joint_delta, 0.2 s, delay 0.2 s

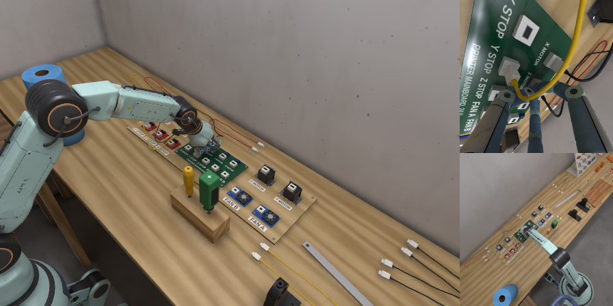R joints 5 26 84 6 30 -10, 653 -49 904, 48 -1 -88, 88 1 48, 6, tips 0 -3 144, 15 5 144, -13 4 144. Torso joints 153. Base. Camera 61 -661 1679, 55 48 -69, 68 -73 4

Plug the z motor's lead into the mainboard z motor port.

R500499499504499497494t500503498i481495489m520495488 B500500500
